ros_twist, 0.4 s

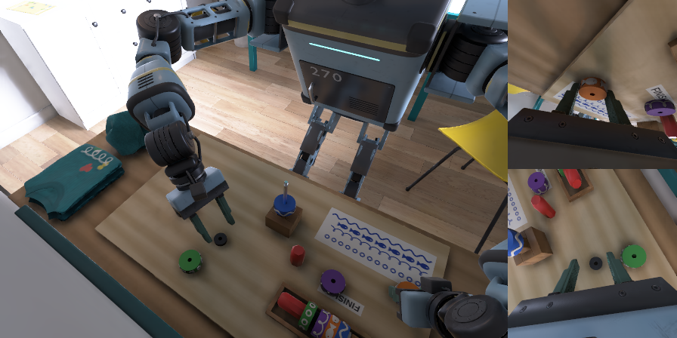R 616 -60 874, 12 48 -87, 97 -25 -1, 51. L 518 324 833, -44 -25 -86, 50 -87 0, 48. Base. Camera 818 192 1416, -53 -39 -75, -55 84 -4

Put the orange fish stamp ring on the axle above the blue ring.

right_twist: {linear: {x: 0.000, y: 0.000, z: 0.000}, angular: {x: 0.00, y: 0.00, z: 0.00}}
right_gripper: {position: 0.051}
left_twist: {linear: {x: 0.002, y: -0.011, z: 0.082}, angular: {x: 0.00, y: 0.00, z: 0.00}}
left_gripper: {position: 0.039}
cmd_vel: {linear: {x: 0.000, y: 0.000}, angular: {z: 0.000}}
